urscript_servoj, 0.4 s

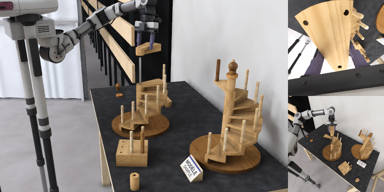R joints -17 114 75 90 57 101 -108, 625 -290 419, -14 -7 -99, 45 -89 0, 60. Torso joints 683. Base. Camera -178 -1591 746, 49 80 -36, 85 -52 0
servoj([-0.2891, 1.9855, 1.3015, 1.5646, 0.9883, 1.7705, -1.8836])
rq_move(115)
set_torso([0.683])
set_base([0.000, 0.000, 0.0000])

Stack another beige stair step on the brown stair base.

servoj([-0.2989, 1.9668, 1.3223, 1.6041, 1.0107, 1.7379, -1.8918])
rq_move(137)
set_base([0.000, 0.000, 0.0002])
